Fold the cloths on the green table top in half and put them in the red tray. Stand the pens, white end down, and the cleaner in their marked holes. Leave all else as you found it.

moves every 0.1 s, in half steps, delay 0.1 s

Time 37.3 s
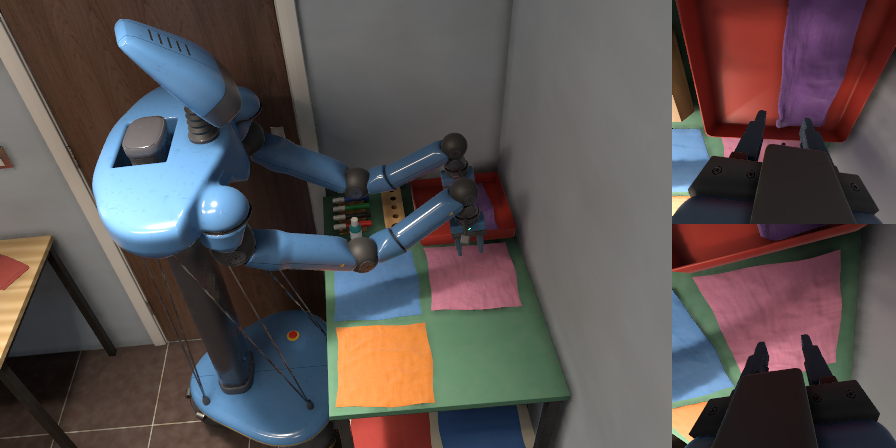C543 R561828563510600500600490501048e485800541 L561829612510599501599490501050e482802618

R502512440500500508500 L502510440500502508500
R504514442498500508500 L502512440500500506500
R504514444498502506500 L502514442498500506500
R502514446500502504500 L502514448498502506500
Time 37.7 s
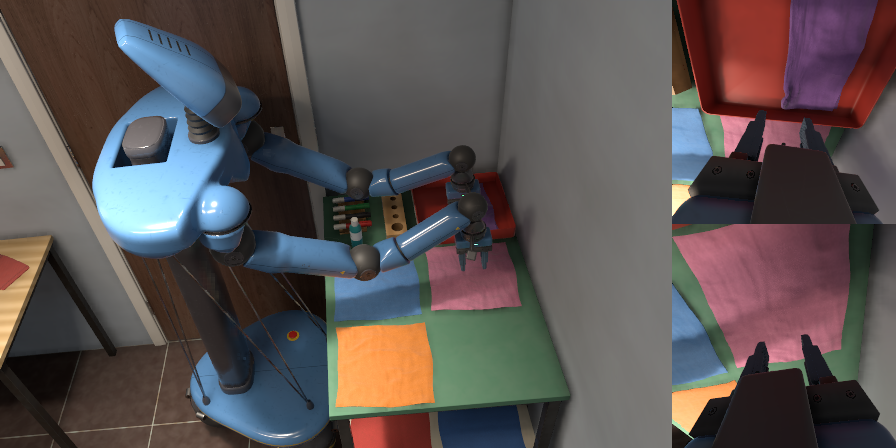C543 R562831549504600500600496500048e486801534 L562831599505600500600495500050e484797612

R500516454500500504500 L502516454500502504500
R499516460500500504500 L503516460500500502500
R497516470 L501516470500500502500
R499516480498500502500 L499518480
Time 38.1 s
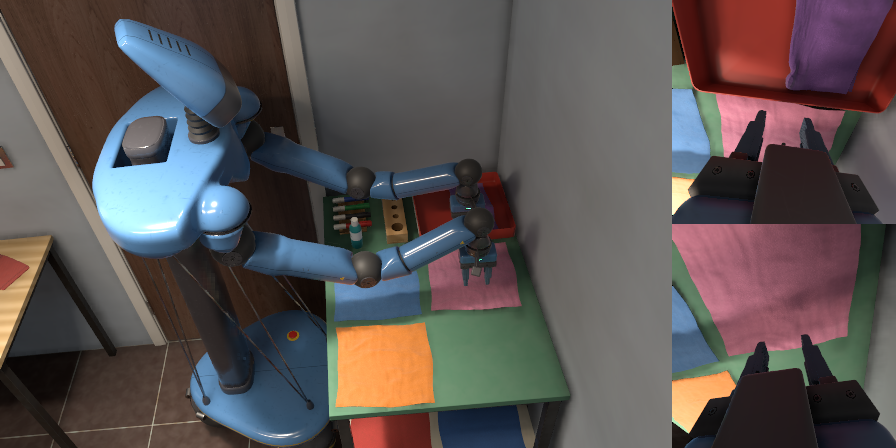C543 R562835539501600500600499500048e487802529 L562835589501600500600499500050e486792606

R500520490 L500520488
R500524494 L502522494498500500500
R500528496 L500526498
R500528496 L500530498
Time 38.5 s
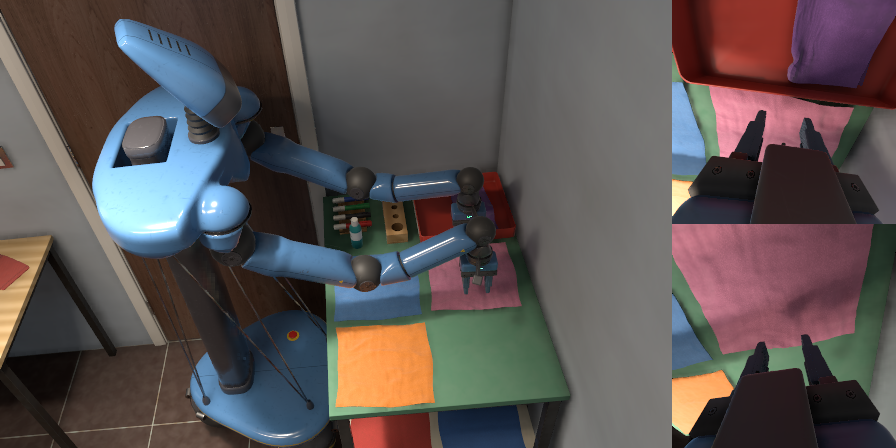C543 R562839536500600499600500500048e486803527 L563839586500600500600500499050e486791605

R500530496 L500530498
R500530498 L500530496
R498526498 L500526498
R500520498 L498522500
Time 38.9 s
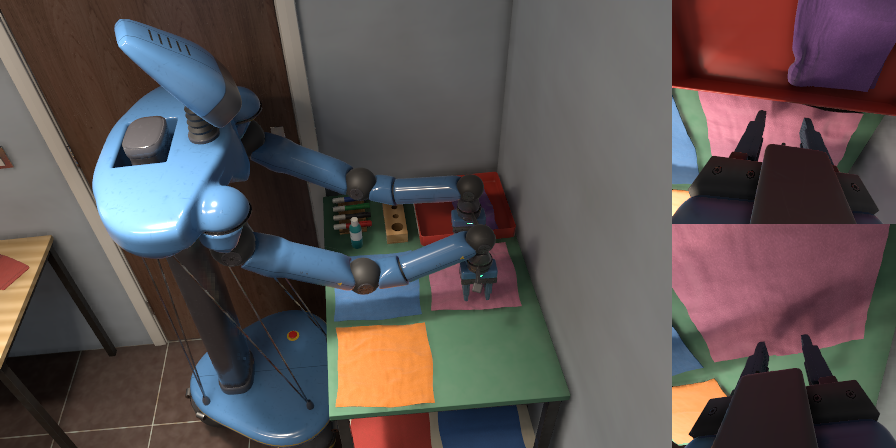C543 R562846535500600499600500500048e485805527 L563846585500600500600500499050e485792605

R500516500 L500516500
R500514500 L500514500
R500512500 L500510500
R500508500 L500510500
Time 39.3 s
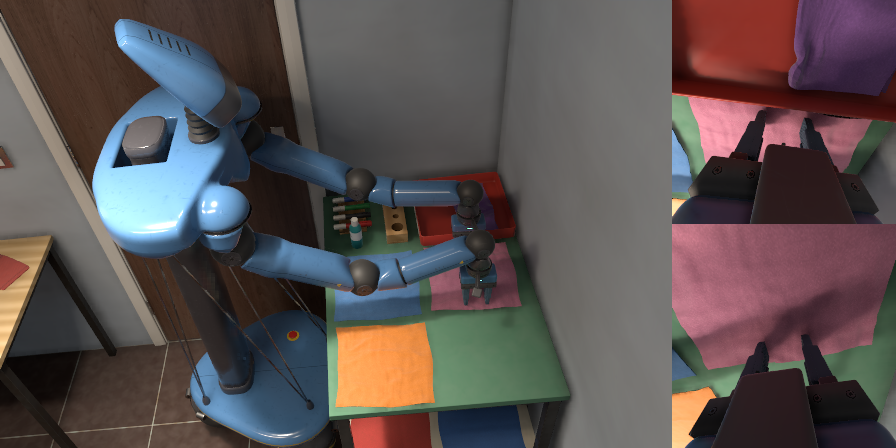C543 R562850535500600499600500500048e484806526 L563850585500600500600500499050e485792605

R498506500 L500508500
R498504500
R500504500500500500503
R500504500500500500503 L500504500
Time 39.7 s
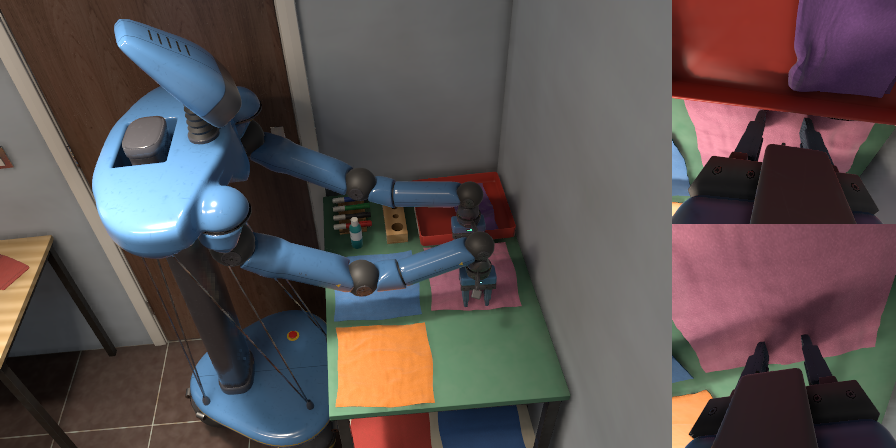C543 R562851535500600499600500500048e484807526 L563851585500600500600500499050e485792605

R500504500502500500503
R498504500502500500497
hold
hold
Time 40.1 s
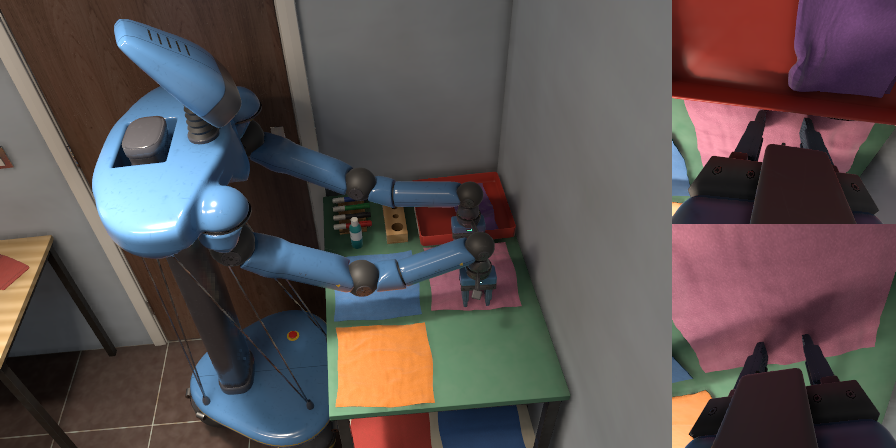C543 R562851535501600500600499500051e484807526 L563851585500600500600500499050e485792605

R500504500500500502509
hold
hold
R500504500
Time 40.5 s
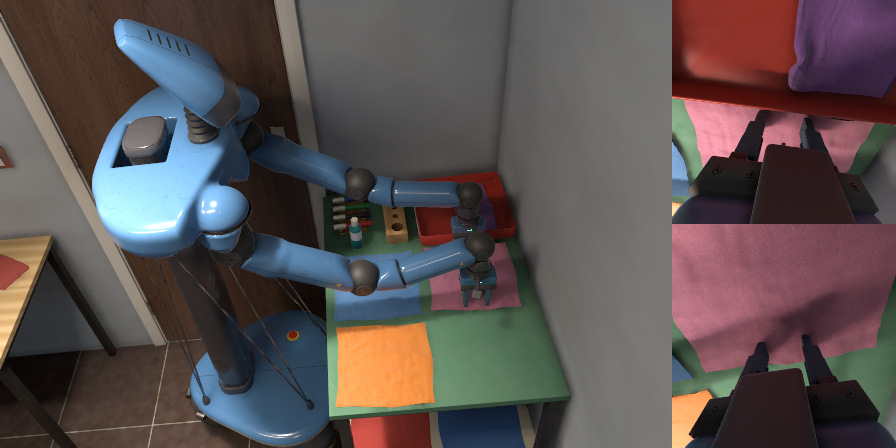C543 R562851535500600500600500500049e484806526 L563851585500600500600500499050e485792605

hold
hold
R500504500500500500493 L498504500500500500492
hold
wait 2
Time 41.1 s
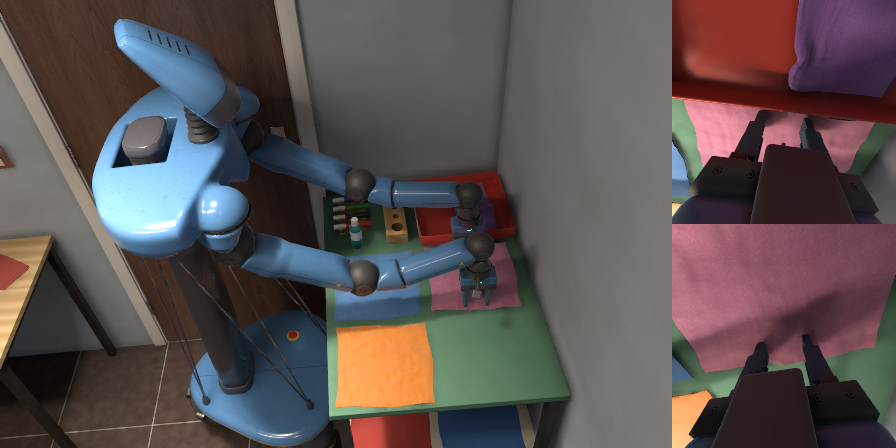C543 R562851535500600500600500500049e484806526 L563851585500600500600500499045e485792605

hold
hold
R500504500500500500492 L502504500500500500493
hold
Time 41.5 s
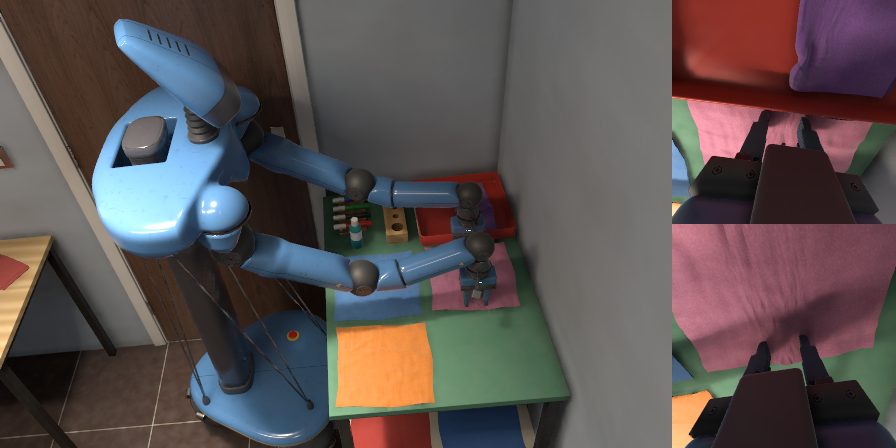C543 R562851535500600500600500500043e484806526 L562851585500600500600500499042e485792605

hold
L500504500
R502504500500500500493 L500504500500500500493
hold
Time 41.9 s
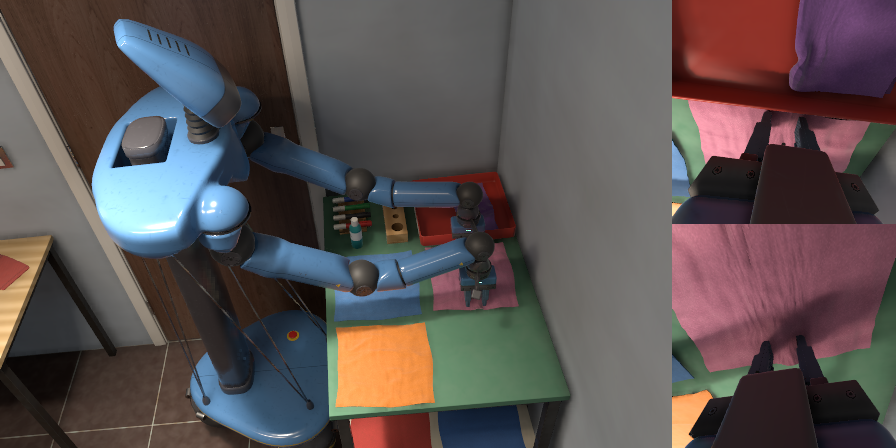C543 R562851535500600500600500500035e484807526 L563851585500600500600500499035e485792605

hold
hold
R500504500500500500492 L500504500500500502492
hold
L500504500500500500500
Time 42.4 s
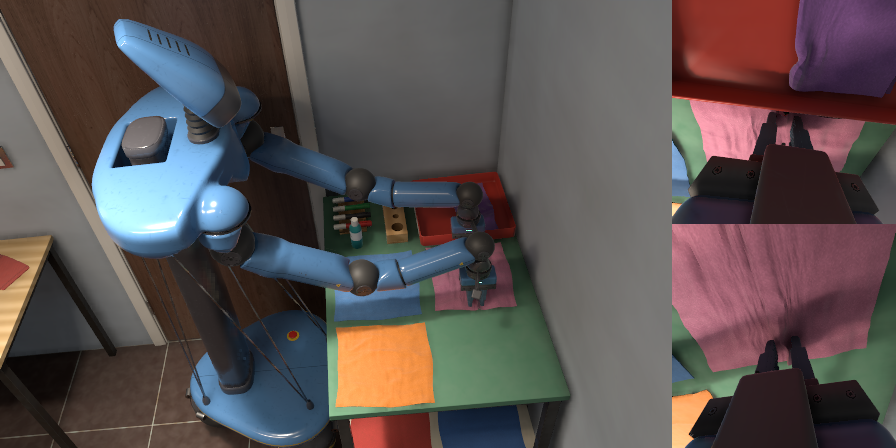C543 R562851535500600500600500500021e484806526 L563851585500600500600500499021e485792605

hold
R502504500500500500493 L500504500500500500493
hold
hold
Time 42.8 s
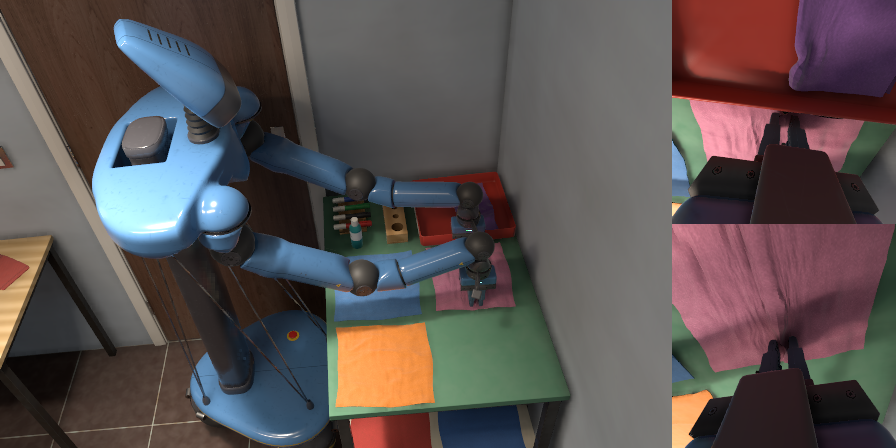C543 R562851535500600500600500500014e484806526 L563851585500600500600500499014e485792605

R500504500
R500504500500500500494 L500504500500500500494
hold
hold
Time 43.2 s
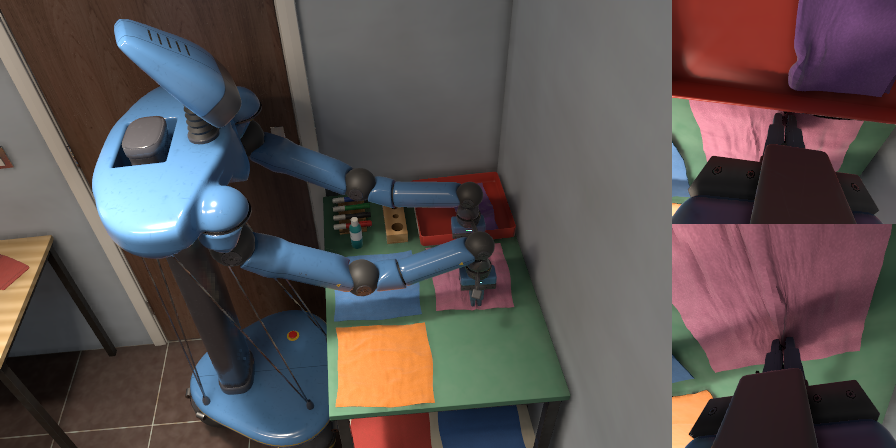C543 R562851535500600499600500500007e484806526 L563851585501600500600499499007e485792605

hold
R500504500500500500495 L498504502500500502495
hold
hold
hold
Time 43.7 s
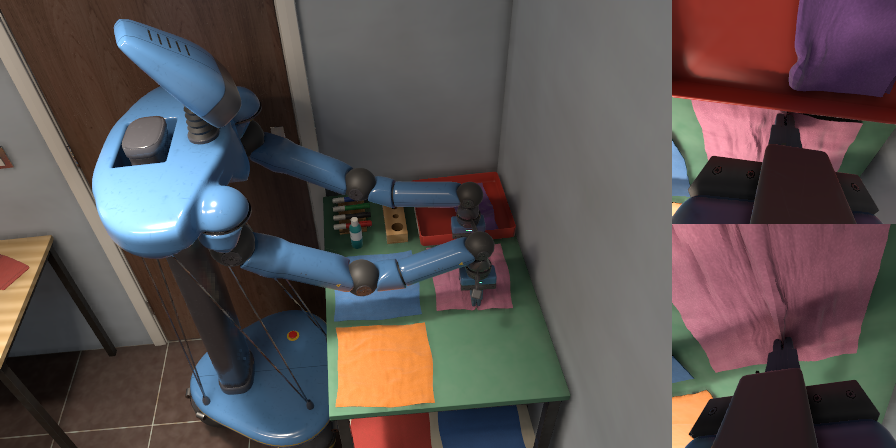C543 R562851535500600499600500500002e484807526 L563851585500600500600500499001e485792605

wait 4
L500498500500500500510
L498494500500500500513
L498488500
L498486500500500500525
L498488500
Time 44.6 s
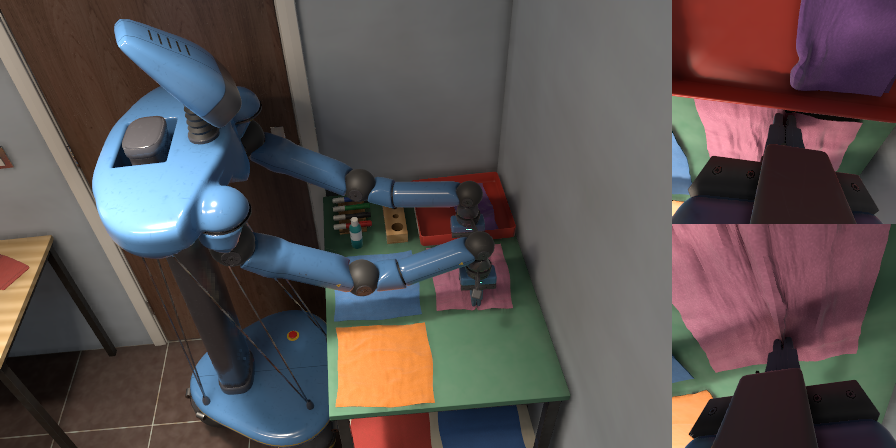C543 R562851535500600499600500500002e484807526 L562850585500600500600500499013e485793605

L494492500500500500512
L494494498
L492498496500500500511
L494500496
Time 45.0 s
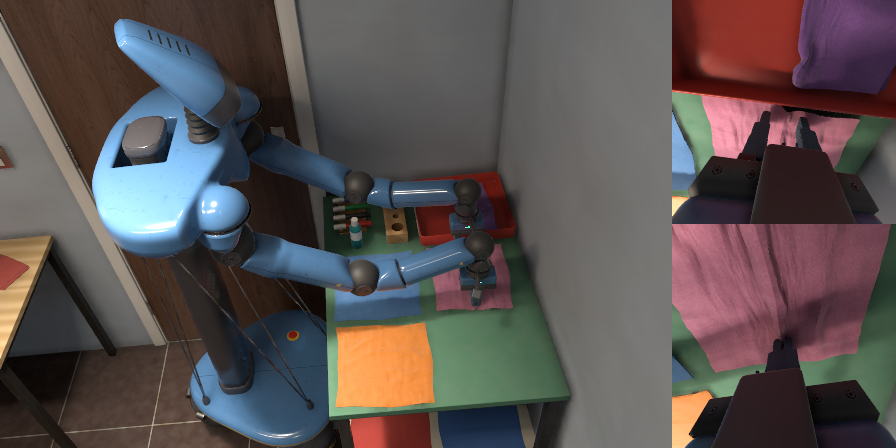C543 R562851535500600499600500500002e484807526 L561848585501600500600499499038e484795605

L496498498500500498500
hold
hold
hold
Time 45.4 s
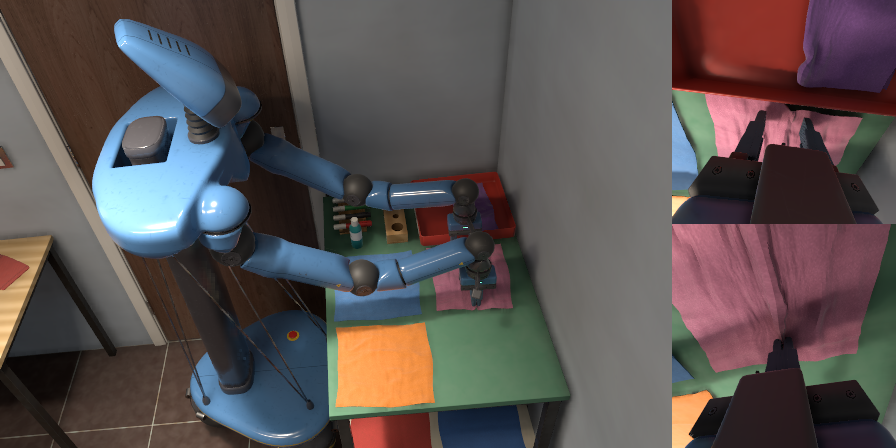C543 R562851535500600499600500500002e484807526 L560848584501600500600499499049e483798605

hold
hold
L502502500
hold
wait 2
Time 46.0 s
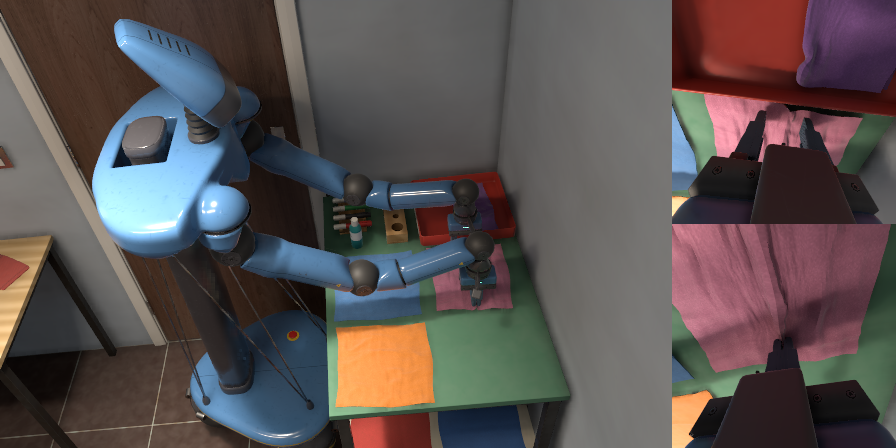C543 R562851535500600499600500500002e484807526 L561848584501600500600499499049e483797605

L502502500
L502506500
L502510500
L502512500
L502512500
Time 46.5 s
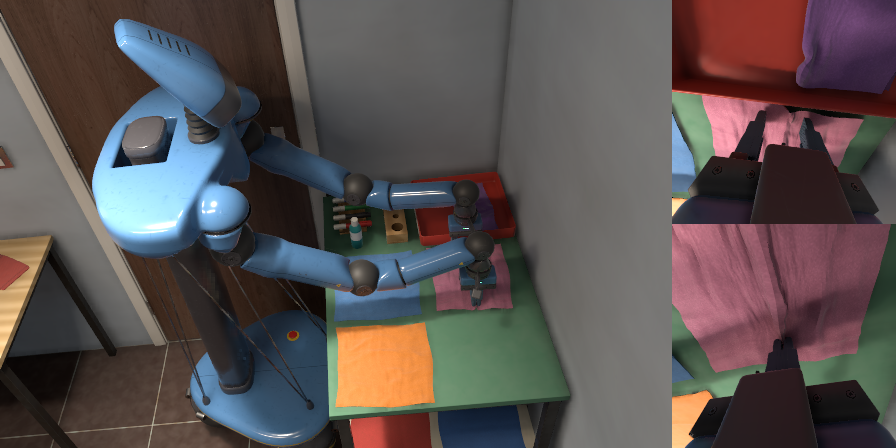C543 R562851535500600499600500500002e484807526 L561849584501600500600499499049e483797605

L502512500
L502510500
L502508500
hold
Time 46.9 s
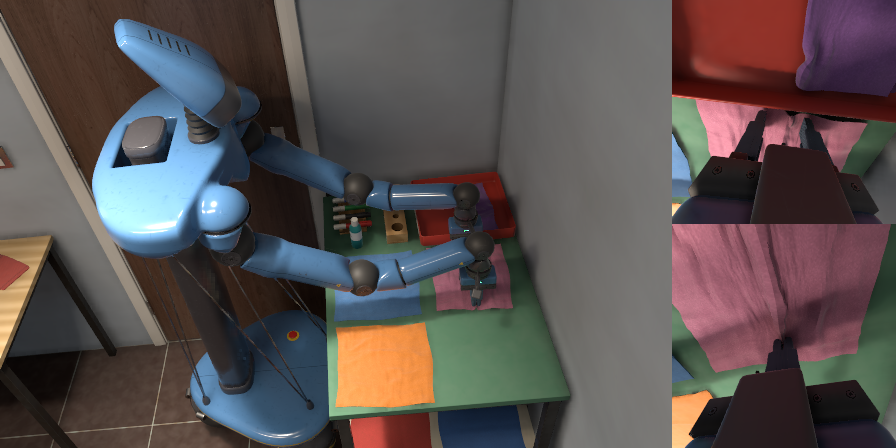C543 R562851535500600499600500500002e484807526 L561851584501600500600499499050e483796605

hold
L502506500500500500494
hold
L502506500500500500493
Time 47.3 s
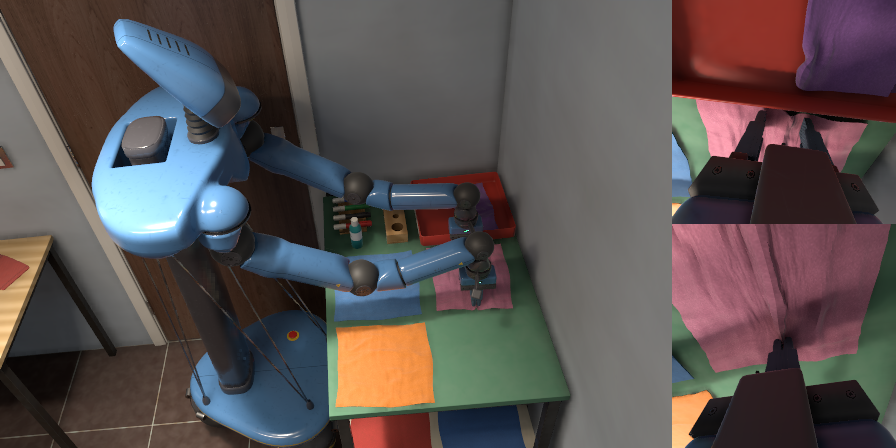C543 R562851535500600499600500500002e484807526 L561851584501600500600499499050e484796605

L502506500500500498504
hold
hold
L502506500500500500494
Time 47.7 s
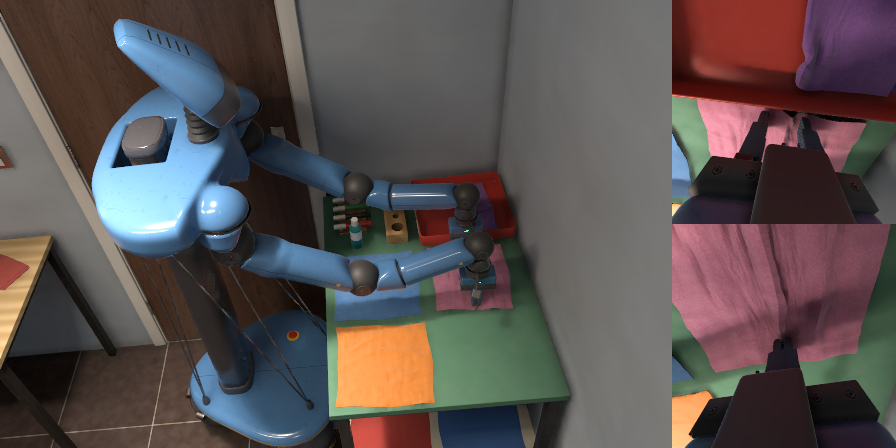C543 R562851535500600499600500500002e484807526 L561851584501600500600499500043e483796605

hold
hold
L502506500500500500504
L502506500500500500493
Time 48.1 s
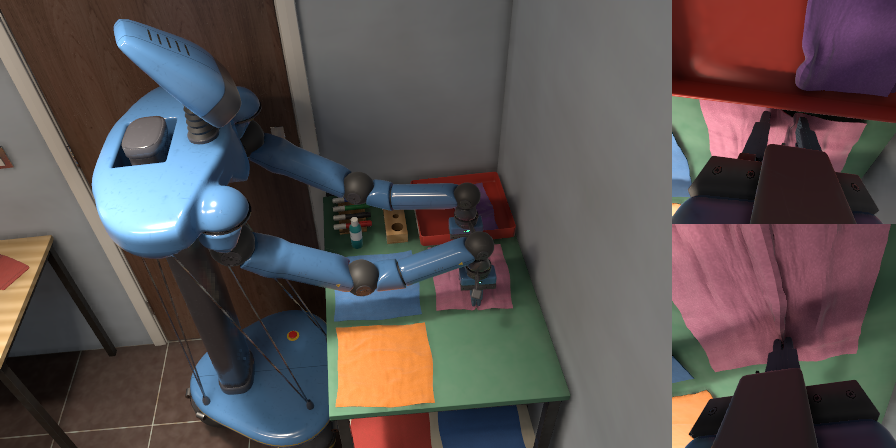C543 R562851535500600499600500500002e484807526 L561851584501600500600499500037e484795604

hold
hold
hold
hold
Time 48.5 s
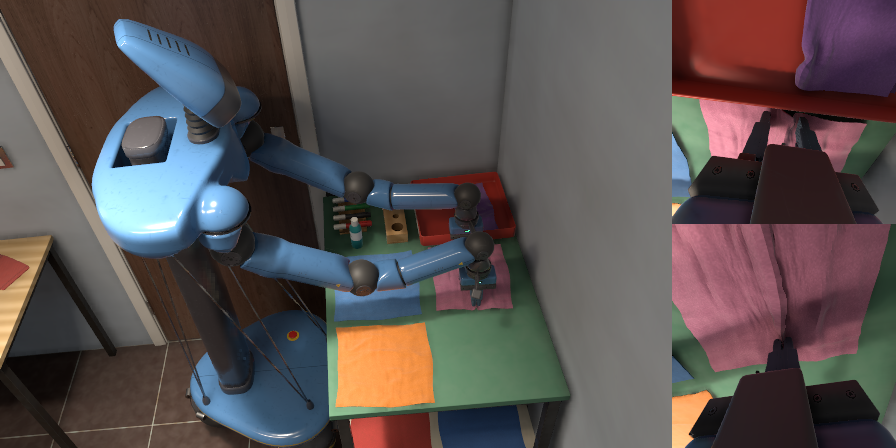C543 R562851535500600499600500500002e484807526 L561851584501600500600499500033e484795604

hold
L500506500498500498494
hold
L500506500500500500500
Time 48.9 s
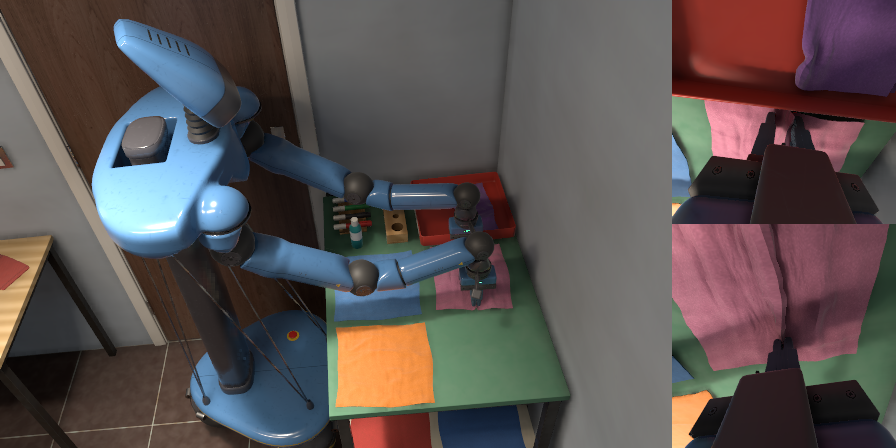C543 R562851535500600499600500500002e484807526 L561851584501600500600499500025e483796605

hold
L502506500500500500493
hold
hold
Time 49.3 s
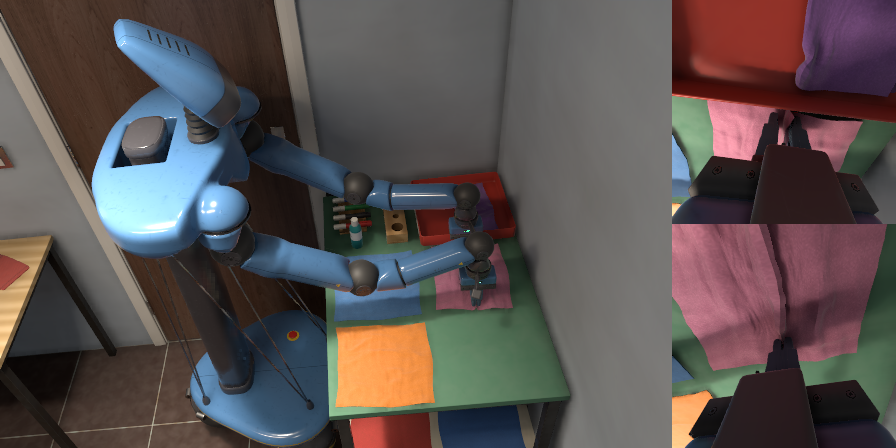C543 R562851535500600499600500500002e484807526 L561851584501600500600499500018e484796605

hold
L502506500500500500494
hold
hold
hold
